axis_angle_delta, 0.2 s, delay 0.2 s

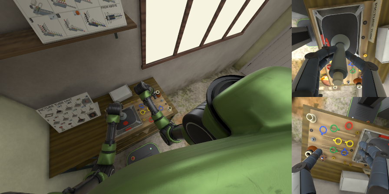R 461 -250 1054, -14 -6 -99, -35 94 0, 93, tips 0 -56 146, 12 54 147, -12 54 147. L 478 25 1025, 0 0 -100, 98 -17 0, 18, tips 0 18 144, 12 -16 146, -12 -17 147. Base. Camera 98 -30 1807, 47 -23 -85, -43 -90 0

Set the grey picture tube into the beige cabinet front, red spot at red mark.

right position: -0.1 0.0 0.1; rotation: -0.51 -0.86 -0.02 0.1; gripper: 5.8; thumb: 0.0 1.9 -1.1; index: 0.0 -1.9 -1.2; middle: 0.0 -1.9 -1.2
left position: 0.1 0.0 0.3; rotation: -0.19 -0.98 0.05 0.3; gripper: 0.2; thumb: 0.0 -2.9 -1.7; index: 0.0 2.5 -1.3; middle: 0.0 2.7 -1.3
base: 0.0 0.0 0.0
